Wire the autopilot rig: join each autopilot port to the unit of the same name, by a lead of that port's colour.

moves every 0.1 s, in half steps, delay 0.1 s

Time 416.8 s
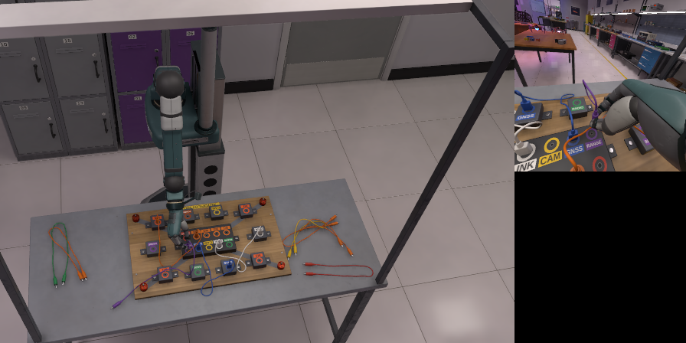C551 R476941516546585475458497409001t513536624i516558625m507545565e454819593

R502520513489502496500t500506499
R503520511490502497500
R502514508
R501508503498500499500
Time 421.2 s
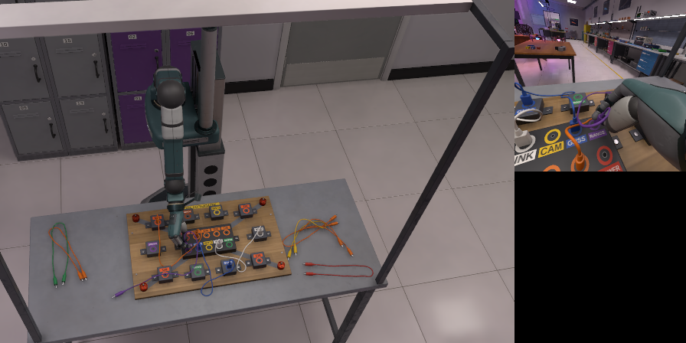C551 R476947518549581469457491410000t500552617i519545621m506545563e455825589

hold
Rt514507499
Rt513502501i499497498m500500502
Rt511492505i498506503m500498507
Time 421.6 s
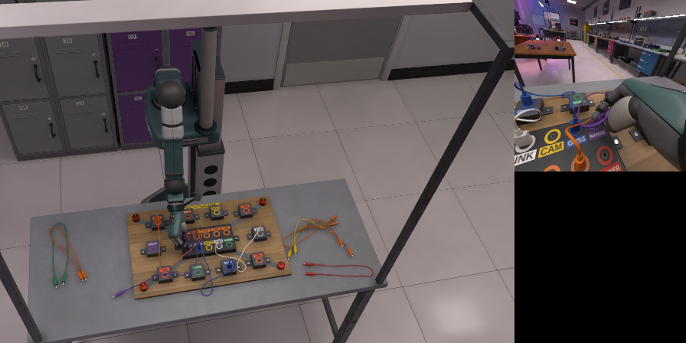C551 R476947518549581469457491410000t500552617i519544621m506546563e455825589

Rt511485507i498513505m500499507
R499504502t512484507i497515505m500499505
Rt516486506i497515504m500500506
Rt516491503i497510502
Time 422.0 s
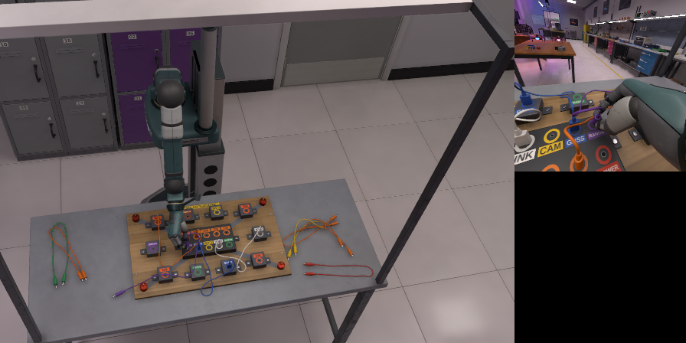C551 R476947518549581469457492410000t507537623i516557625m506544569e455825589

Rt513494501i499502500m500500502
Rt509496500i500498499m500500501
Rt500502499
Rt494504499
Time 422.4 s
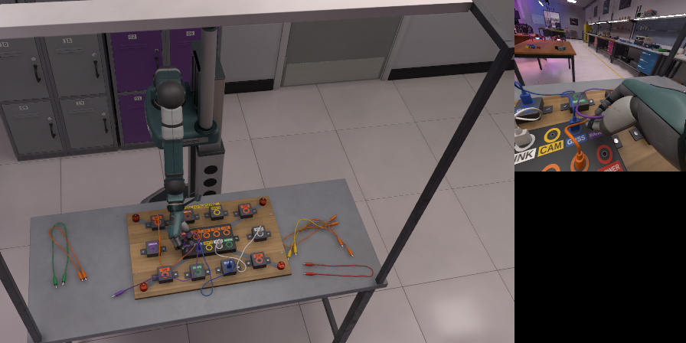C551 R476948518549581469457492410007t522530625i515560626m506544573e455826588

Ri500499500
hold
hold
Rt499501500
